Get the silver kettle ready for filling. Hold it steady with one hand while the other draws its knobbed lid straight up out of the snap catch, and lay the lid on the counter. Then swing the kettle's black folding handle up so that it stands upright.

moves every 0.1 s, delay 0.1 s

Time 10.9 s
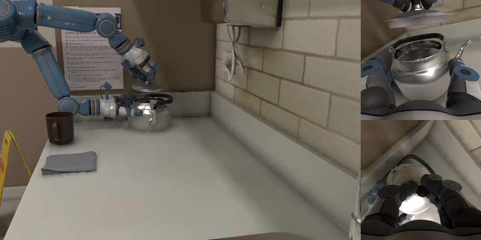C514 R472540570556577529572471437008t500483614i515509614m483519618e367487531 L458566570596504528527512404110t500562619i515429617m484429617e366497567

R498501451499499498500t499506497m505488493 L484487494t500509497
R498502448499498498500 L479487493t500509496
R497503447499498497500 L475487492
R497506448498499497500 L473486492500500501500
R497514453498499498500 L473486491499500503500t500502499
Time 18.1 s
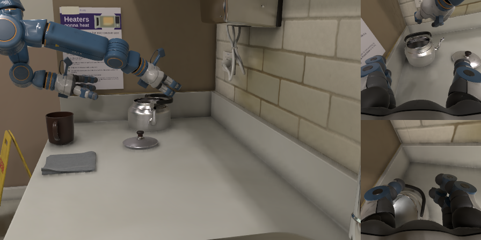C514 R491546564571552548543523413053t500456619i515537619m485527617e379504516 L427549559593524526524512404115t500572615i515429617m484429617e353466567

Rt500493501i500509501
Rt500494501i500508500
Rt500494500i500507499
Rt500494500i500506499
Rt500494500i500507499
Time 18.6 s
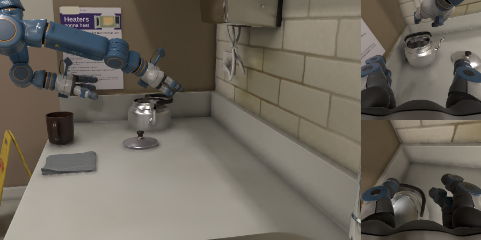C514 R491546564571552548543523413068t500447620i515547619m485527617e379504516 L427549559593524526524512404115t500572615i515429617m484429617e353466567

Ri500507499
R499501500t500495500i500507499
R499508501t500495499i500506498
R499516502501501500500t500495499
R499521502t500495499
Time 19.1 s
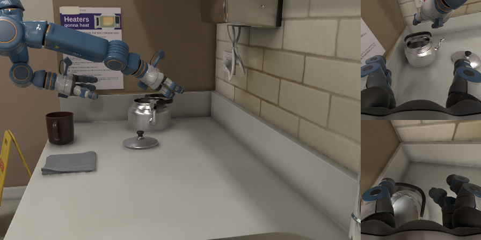C514 R491550564571551548543523413079t500439619i515555618m485527617e380506516 L427549559593524526524512404115t500572615i515429617m484429617e353466567

R499520501t500496499
R498515502502500501500t500496499i500501500
R497511503503499502500t500496499
R497507503503499502500t500496499
R496504504503499502500t500496498
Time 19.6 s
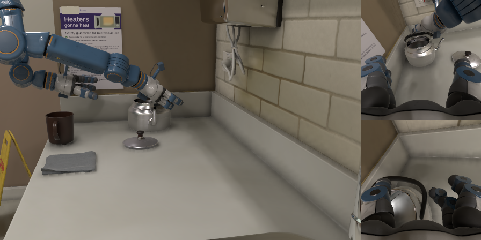C514 R490558566570551550542527414086t500433618i515557617m485527617e380512515 L427549559593524526524512404115t500572615i515429617m484429617e353466567

R495502505503498502500t500495498
R496500505503498502500
R496499504503498501500
R497498503503498499500
R498497502503497498500
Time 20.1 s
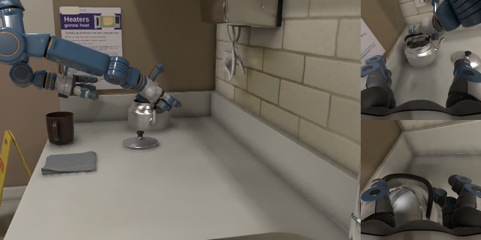C514 R488558568567549556545533417091t500428616i515557617m484527617e381511515 L427549559593524526524512404115t500572615i515429617m484429617e353466567

R498496500502496497500
R498496500501496497500
R498496500501496497500
R498495500502496496500
R498494500502496495500
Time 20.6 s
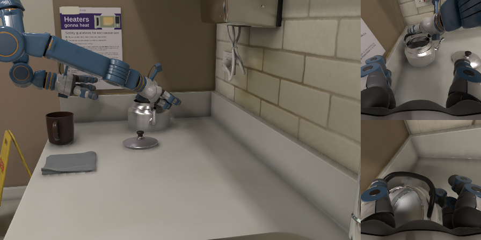C514 R487556568565544562553533422091t500428616i515557617m484527617e382509511 L427549559593524526524512404115t500572615i515429617m484429617e353466567

R498495499502495495500
R498494500503495495500e502500495
R498493499503495495500
R497491499503494494500
R496491497503494494500
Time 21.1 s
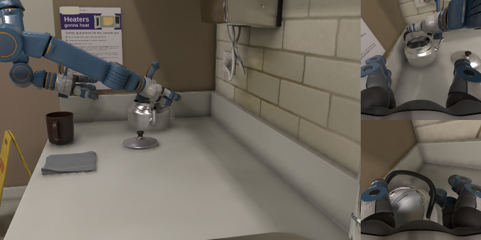C514 R486553568563534570563530429091t500428616i515557617m484527617e383508507 L427549559593524526524512404115t500572615i515429617m484429617e353466567

R496491497504493494500
R495490497504493494500
R494490497504493493500
R493490497505493493500
R492491497505493494500
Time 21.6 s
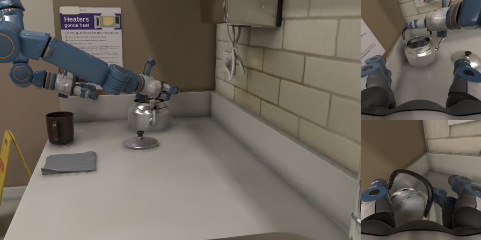C514 R484548567557521580575527440091t500428616i515557617m484527617e384508502 L427549559593524526524512404115t500572615i515429617m484429617e353466567

R492491496505493494500
R491492496505493493500
R491493495505493493500
R490493496505494494500
R490495496504494495500
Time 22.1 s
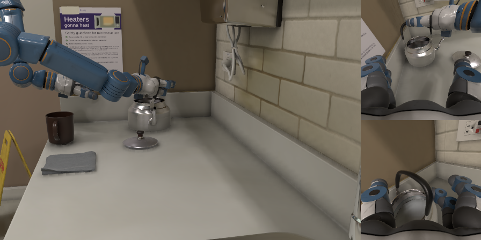C514 R479544564548507587585522452091t500428616i515557617m484527617e385509497 L427549559593524526524512404115t500572615i515429617m484429617e353466567

R491495496504494495500
R492496496504495496500
R492497496504496496500
R492498497504496496500
R493498497504496497500
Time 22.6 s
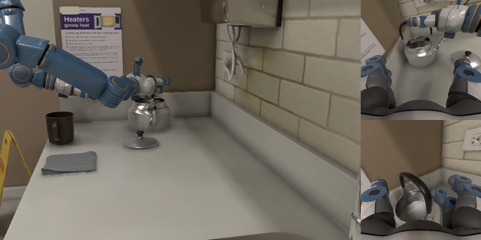C514 R475542562540497592590518461091t500428616i515557617m484527617e386511494 L427549559593524526524512404115t500572615i515429617m484429617e353466567

R496499498
hold
R499499500
hold
hold
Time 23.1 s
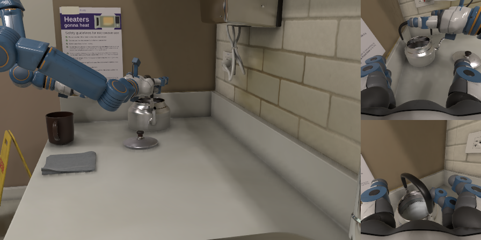C514 R474542562538494592591517463091t500428616i515557617m485527617e386512493 L427549559593524526524512404115t500572615i515429617m484429617e353466567

R504499494t500503501i500502500m500516502
R508499486t500504500i500507500m500533501
R507497477t500501500i500513500m500540500
R503494471500501500500t500498499i500509500
R494491472500504500500i500505500
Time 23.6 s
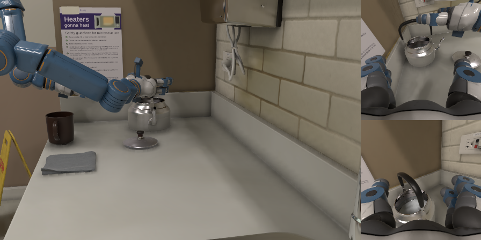C514 R477541553539495592591517463112t500430616i515568618m484561620e386512489 L427549559593525526524512404115t500572615i515429617m484429617e353466567

R484489478500507500500i500503500m500509498e497451477
R480489481500508499500t500499500
R476488479500510500500m500503499
R469486474500512500500
R464484472500513500500
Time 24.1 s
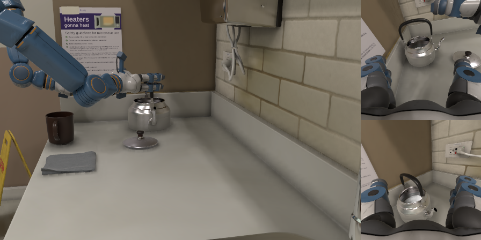C514 R465535540555494583583517447115t500428615i515571617m484570618e381486475 L427549559593524526524512404115t500572615i515429617m484429617e353466567

R464484474500514500500e478456481
R470487478499512500500
R479491484500508500500
R488495490500505501500
R495498496
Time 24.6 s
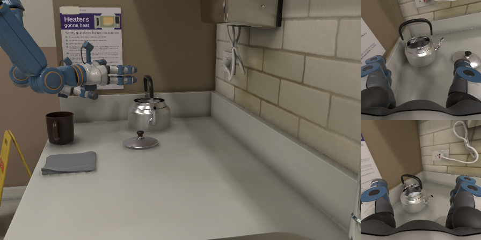C514 R451528529570495571571517432115t500428615i515571617m484571617e372470468 L427549559593524526524512404115t500572615i515429617m484429617e353466567

R499499500500500500500
hold
hold
hold
hold
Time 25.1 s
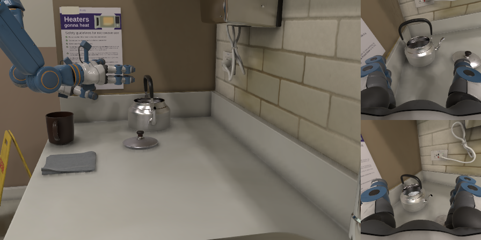C514 R451528529570495571571517432115t500428615i515571617m484571617e372469468 L427549559593524526524512404115t500572615i515429617m484429617e353465567

R499500500
hold
hold
hold
hold
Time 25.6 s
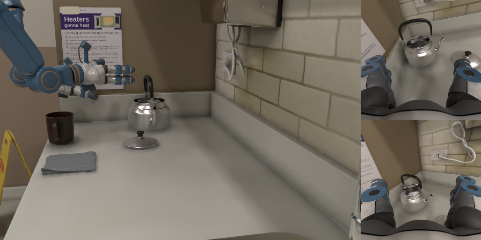C514 R451528529570495571571517432115t500428615i515571617m484571617e372469468 L427549559593524526524512404115t500572615i515429617m484429617e353465567

done
